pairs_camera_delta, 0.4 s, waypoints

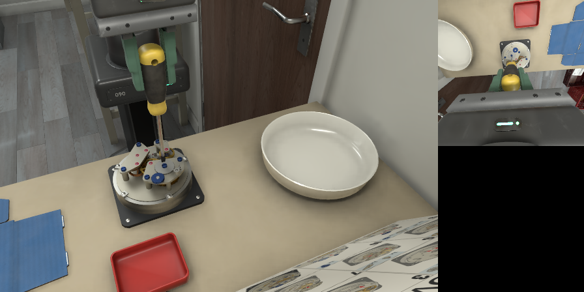R -86 -92 446, -1 72 69, -92 27 -29, 32. Camera 485, 1 -73 -69

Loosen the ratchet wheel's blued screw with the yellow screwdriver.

position x=+0 y=+5 z=+4 grip=-31
